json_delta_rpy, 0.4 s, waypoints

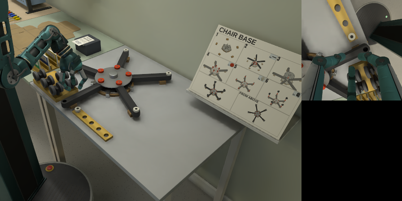R 168 206 906, 0 0 -100, -100 -6 0, 36, tips 0 -26 153, 23 13 153, -23 13 153. Base. Camera 758 -701 1640, -20 76 -61, 96 28 4

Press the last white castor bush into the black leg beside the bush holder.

{"arm": {"position": {"x": 23.8, "y": -36.3, "z": -31.0}, "rotation": {"roll": -0.1, "pitch": -0.3, "yaw": -15.0}, "thumb": {"thumb_x": 0.0, "thumb_y": 0.2, "thumb_z": 0.0}, "index": {"index_x": 0.3, "index_y": 0.0, "index_z": 0.6}, "middle": {"middle_x": -0.4, "middle_y": 0.3, "middle_z": 0.2}}}
